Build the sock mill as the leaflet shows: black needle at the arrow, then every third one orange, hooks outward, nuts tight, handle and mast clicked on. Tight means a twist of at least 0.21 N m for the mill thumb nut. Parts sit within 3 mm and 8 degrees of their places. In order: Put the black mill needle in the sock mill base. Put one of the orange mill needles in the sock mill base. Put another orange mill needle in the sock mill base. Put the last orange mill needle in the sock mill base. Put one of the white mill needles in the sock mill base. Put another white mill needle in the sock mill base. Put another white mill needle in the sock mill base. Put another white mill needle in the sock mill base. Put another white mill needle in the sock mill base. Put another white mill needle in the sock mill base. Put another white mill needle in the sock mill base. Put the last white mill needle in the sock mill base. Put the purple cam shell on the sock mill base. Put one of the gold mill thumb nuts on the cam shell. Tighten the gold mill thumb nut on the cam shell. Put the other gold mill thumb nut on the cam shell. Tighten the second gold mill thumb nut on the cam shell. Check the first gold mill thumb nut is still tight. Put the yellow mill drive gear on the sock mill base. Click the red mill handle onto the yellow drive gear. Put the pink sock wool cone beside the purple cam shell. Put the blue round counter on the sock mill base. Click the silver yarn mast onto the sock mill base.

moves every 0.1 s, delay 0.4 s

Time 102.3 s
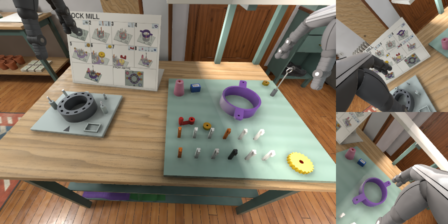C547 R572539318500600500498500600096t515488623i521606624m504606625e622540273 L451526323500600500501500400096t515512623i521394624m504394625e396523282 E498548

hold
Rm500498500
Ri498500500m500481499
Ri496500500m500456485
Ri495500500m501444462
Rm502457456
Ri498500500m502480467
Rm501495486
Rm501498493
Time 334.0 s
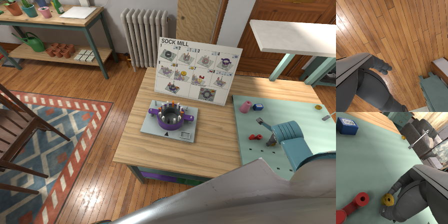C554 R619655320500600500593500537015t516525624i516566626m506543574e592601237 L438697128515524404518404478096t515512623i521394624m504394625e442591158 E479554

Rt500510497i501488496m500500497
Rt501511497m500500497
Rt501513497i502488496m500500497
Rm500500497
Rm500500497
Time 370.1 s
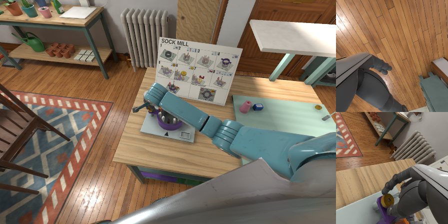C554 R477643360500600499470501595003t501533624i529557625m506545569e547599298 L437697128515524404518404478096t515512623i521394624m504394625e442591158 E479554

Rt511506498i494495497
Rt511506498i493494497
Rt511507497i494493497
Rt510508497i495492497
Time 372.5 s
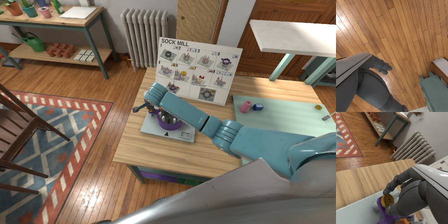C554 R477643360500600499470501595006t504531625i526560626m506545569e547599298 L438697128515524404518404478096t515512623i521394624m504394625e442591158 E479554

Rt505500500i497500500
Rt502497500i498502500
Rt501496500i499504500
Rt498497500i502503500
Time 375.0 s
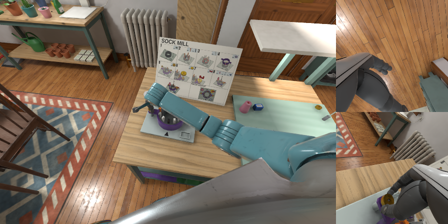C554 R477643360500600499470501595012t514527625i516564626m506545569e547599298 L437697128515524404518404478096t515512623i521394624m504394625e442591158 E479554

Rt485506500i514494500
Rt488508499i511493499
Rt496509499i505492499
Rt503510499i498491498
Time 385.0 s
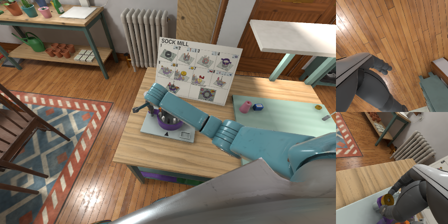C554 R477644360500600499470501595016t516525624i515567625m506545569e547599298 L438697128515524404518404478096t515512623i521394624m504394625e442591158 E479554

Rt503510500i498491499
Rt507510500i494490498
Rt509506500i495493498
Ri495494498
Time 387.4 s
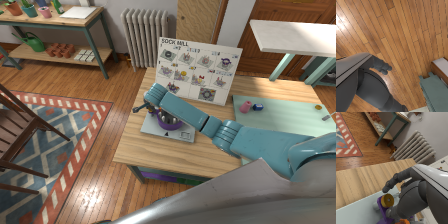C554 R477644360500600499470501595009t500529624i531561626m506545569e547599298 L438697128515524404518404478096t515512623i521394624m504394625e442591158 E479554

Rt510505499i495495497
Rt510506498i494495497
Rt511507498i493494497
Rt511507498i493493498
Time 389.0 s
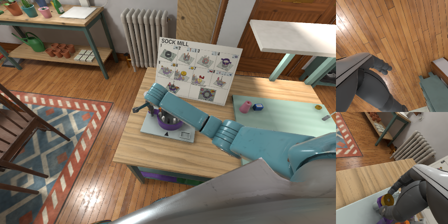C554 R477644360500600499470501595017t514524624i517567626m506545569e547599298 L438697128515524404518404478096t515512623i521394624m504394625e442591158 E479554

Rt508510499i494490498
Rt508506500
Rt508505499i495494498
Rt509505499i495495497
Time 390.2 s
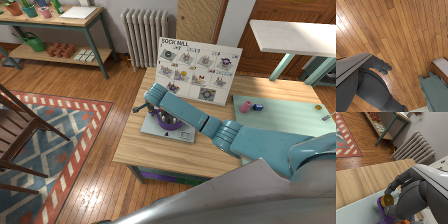C554 R477644360500600499470501595009t508529624i522562626m506545569e547599298 L438697128515524404518404478096t515512623i521394624m504394625e442591158 E479554

Rt501495500i500504500
Rt496497500i504502500
Rt489501500i510499500
Rt485505500i514495500
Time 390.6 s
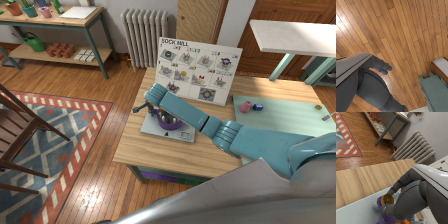C554 R477644360500600499470501595012t515527625i516564626m506545569e547599298 L437697128515524404518404478096t515512623i521394624m504394625e442591158 E479554

Rt487507500i513493500
Rt494508499i506492499
Rt502510499i499491498
Rt507511499i494490497
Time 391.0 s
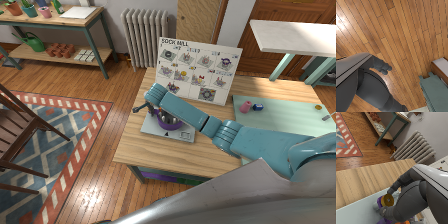C554 R477644360500600499470501595017t511523625i520567626m506545569e547599298 L438697128515524404518404478096t515512623i521394624m504394625e442591158 E479554

Rt508507500
Rt508506500i495494499
Rt508505499i495495498
Rt509505499i494495498
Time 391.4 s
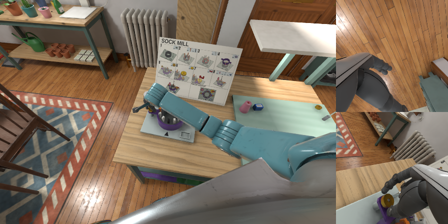C554 R477644360500600499470501595004t500532624i531558625m506545569e547599298 L438697128515524404518404478096t515512623i521394624m504394625e442591158 E479554

Rt510505498i494495497
Rt511506498i494494497
Rt511507498i494494497
Rt510508498i494492498
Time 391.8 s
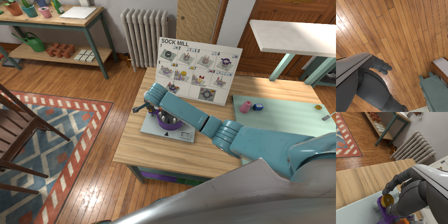C554 R477644360500600499470501595004t502532625i527558626m506545569e547599298 L437697128515524404518404478096t515512623i521394624m504394625e442591158 E479554

Rt509509498
Rt505500500i496500500
Rt503497500i498502500
Rt502495499i499504499
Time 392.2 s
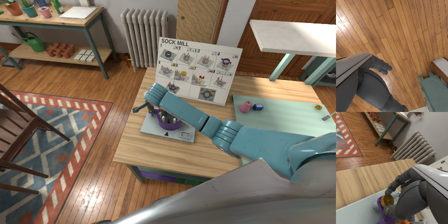C554 R477644360500600499470501595010t509528624i521562626m506545569e547599298 L438697128515524404518404478096t515512623i521394624m504394625e442591158 E479554

Rt498496499i502503499
Rt492499500i508501500
Rt486504500i513497500
Rt485507500i514493500
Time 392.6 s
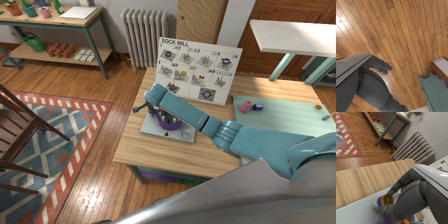C554 R477644360500600499470501595014t515526625i515565626m506545569e547599298 L438697128515524404518404478096t515512623i521394624m504394625e442591158 E479554

Rt491508500i509492500
Rt499509500i501491499
Rt506510500i496490498
Rt508510499i494490497
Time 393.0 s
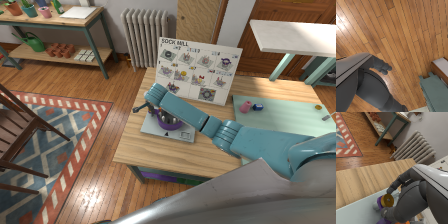C554 R477644360500600499470501595017t508524624i523567626m506545569e547599298 L437697128515524404518404478096t515512623i521394624m504394625e442591158 E479554

Rt508506500i495493498
Rt508505499i495494498
Rt509505499i495494498
Rt510505499i494495498
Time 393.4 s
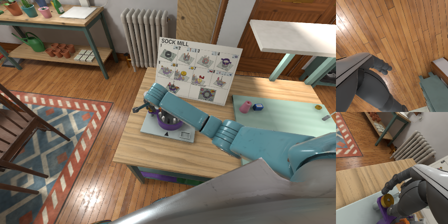C554 R477644360500600499470501595003t501533624i530558625m506545569e547599298 L437697128515524404518404478096t515512623i521394624m504394625e442591158 E479554

Rt511505498i493495497
Rt512506498i493494497
Rt512507498i494493497
Rt510509498i495491497
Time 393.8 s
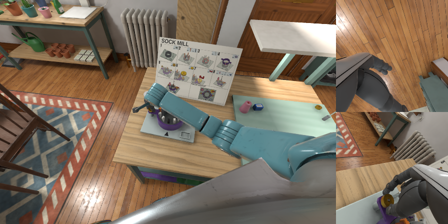C554 R477644360500600499470501595005t503531624i527559626m506545569e547599298 L438697128515524404518404478096t515512623i521394624m504394625e442591158 E479554

Rt508510498
Rt504507498i499493498
Rt502501499i499499499
Rt502496500i500504500
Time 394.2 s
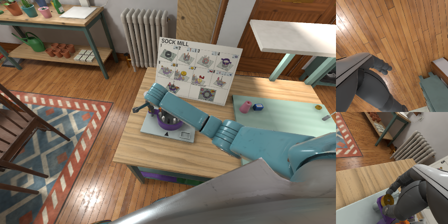C554 R477644360500600499470501595011t511528624i519564626m506545569e547599298 L438697127515524404518404478096t515512623i521394624m504394625e442591158 E479554

hold
hold
Rt500498500
hold
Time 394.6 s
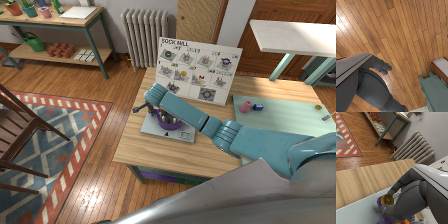C554 R477644360500600499470501595013t514527624i515565626m506545569e547599298 L438697128515524404518404478096t515512623i521394624m504394625e442591158 E479554

Rt500501500
Rt500501500i500501500m500500502
Rt499501500m500499504
hold
Rt499505500i499494500m500499503
Rm500500502
Rt500505500i500493500
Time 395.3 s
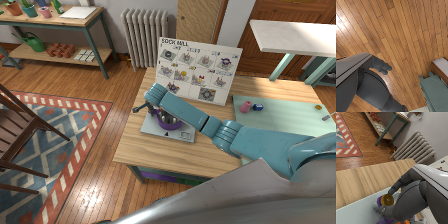C554 R477644360500600499470501595017t516524624i516569626m506544570e547599298 L437697128515524404518404478096t515512623i521394624m504394625e442591158 E479554

Rt500502500i500496499
Rt500506499i501492498m500500499
Rt501509498i502490497m500500497
hold
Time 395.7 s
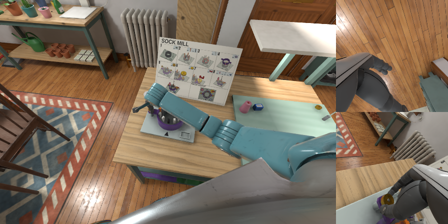C554 R477644360500600499470501595013t515527625i515566626m506543574e547599298 L437697128515524404518404478096t515512623i521394624m504394625e442591158 E479554

Rt501510497i502489497m500500497
Rm500500497
Rt500509498m500500497
Rm500500497
hold
Rm500500497
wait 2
Rm500500497
hold
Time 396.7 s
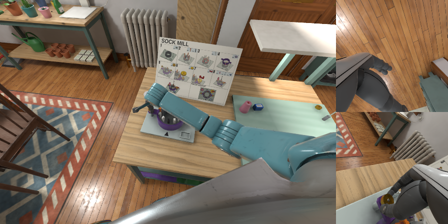C554 R477644360500600499470501595011t515528625i515564626m507544567e547599298 L438697128515524404518404478096t515512623i521394624m504394625e442591158 E479554

hold
Rm500501499
hold
hold
Rt501505499i501495499m500499501
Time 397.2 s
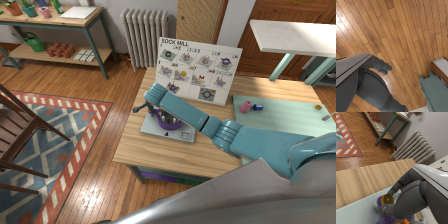C554 R477644360500600499470501595011t515528625i515564626m507544563e547599298 L437697128515524404518404478096t515512623i521394624m504394625e442591158 E479554

Rt500497500i500503500m500499502
Rt499495500i501505500m500499503
Rt494497500i506503500m500500503
Rt488501500i511499500m500500503
Rt484506500i514494500
Rt488508500i511492500m500500502
Rt496509500i505492500
Rt504510499i498491498
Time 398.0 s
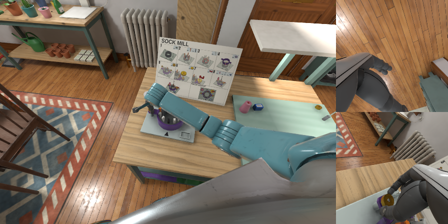C554 R477644360500600499470501595017t512524625i519568626m507544566e547599298 L438697128515524404518404478096t515512623i521394624m504394625e442591158 E479554

Rt508510499i494490497m500500501
Rt509506500i495493498
Ri495494499
Rt509505499i495495498m500500501
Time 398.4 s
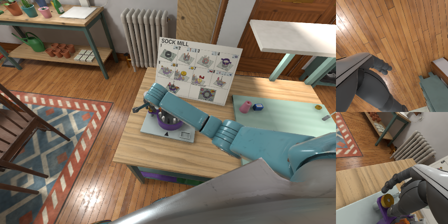C554 R477644360500600499470501595005t499532625i532560626m507544568e547599298 L438697128515524404518404478096t515512623i521394624m504394625e442591158 E479554

Rt510505499i494495498
Rt511505498i493495497
Rt512506498i493495497
Rt512507498i493494497
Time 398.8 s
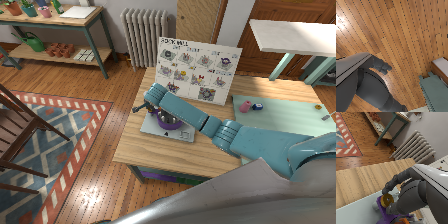C554 R477644360500600499470501595003t502533625i528559626m507544569e547599298 L437697128515524404518404478096t515512623i521394624m504394625e442591158 E479554

Rt511509498i494492498
R500500500t510509498
Rt506509498i499492498
Rt504503499i499497499
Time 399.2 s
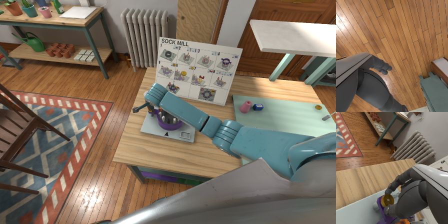C554 R477644360500600499470501595010t508529625i521563626m507544570e547599298 L438697128515524404518404478096t515512623i521394624m504394625e442591158 E479554

Rt503497499i499503499
Rt503496500i499505500
hold
Rt500497500
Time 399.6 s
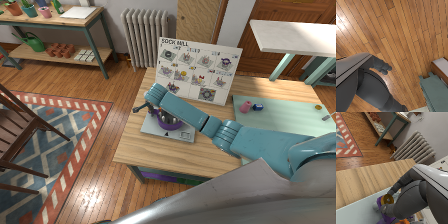C554 R477644360500600499470501595011t514528625i516564626m507544570e547599298 L437697128515524404518404478096t515512623i521394624m504394625e442591158 E479554

Rt498499500
hold
Rt500501500m500500501
Rt500501500i500501499m500500502
hold
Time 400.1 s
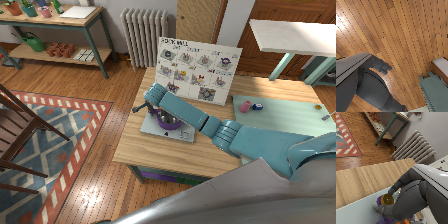C554 R477644360500600499470501595018t517523625i515569626m507544570e547599298 L437697128515524404518404478096t515512623i521394624m504394625e442591158 E479554

Rm499500502
Rt499495500i500505500m499500502
Rm500500502
Rm500500502
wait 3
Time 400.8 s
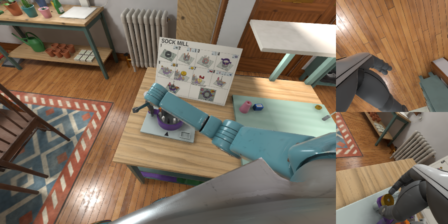C554 R477644360500600499470501595019t516523625i515571625m506544572e547599298 L437697128515524404518404478096t515512623i521394624m504394625e442591158 E479554

hold
R500490500t500497500i500503500
R501480500
R506474502500501500500t500497500i500503500e507494509
R514474504500502500500e514493511
R530477508500506500500e521496508
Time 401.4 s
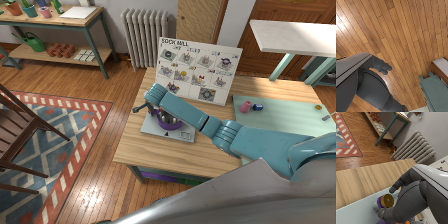C554 R477644360500600499470501595025t515519625i515574625m506544574e547599298 L438697128515524404518404478096t515512623i521394624m504394625e442591158 E479554

R544482512500511500500e526499503
R552487514500516500500e527500500
R554492513500519499500e525500498
R556495509500521499500
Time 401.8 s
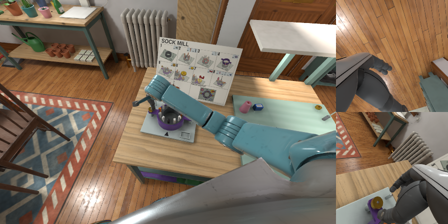C554 R480634361499600499471501596029t515516625i515578625m506544574e550597301 L438697128515524404518404478096t515512623i521394624m504394625e442591158 E479554

R557498504499522500500
R557500498500522500500
R556501492500522499500
R555503487500522499500
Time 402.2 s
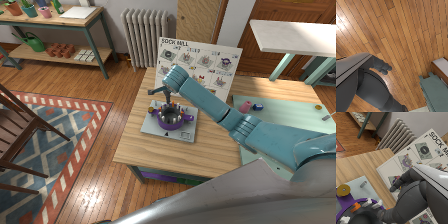C554 R501628367499600500493500600030t515516625i515578625m506544574e561597301 L437697128515524404518404478096t515512623i521394624m504394625e442591158 E479554

R555504484500522499500
R554504481500521499500e528501479
R551505480500519500500
R545505480499515500500
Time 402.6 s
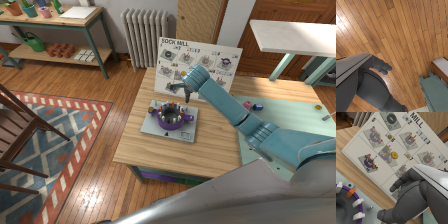C554 R525627366499600500525501597030t515516625i515578625m506544574e573599295 L437697127515524404518404478096t515512623i521394624m504394625e442591158 E479554

R539505481499510499500
R533504484500506499500
R526504487500504500500
R515502493
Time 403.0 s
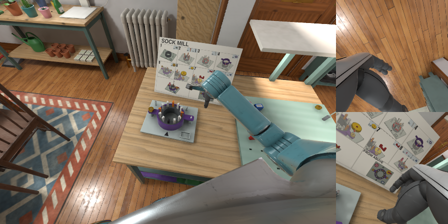C554 R549629359499600500553500585030t515516625i515578625m506544574e585600286 L437697127515524404518404478096t515512623i521394624m504394625e442591158 E479554

hold
R500500500
hold
hold
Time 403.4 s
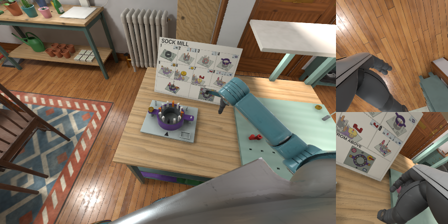C554 R563631351499600500562501578030t515516625i515578625m506544574e594599276 L438697128515524404518404478096t515512623i521394624m504394625e442591158 E479554

B498493500
B493482500
B488470501
R503501500500500500500 B485459501
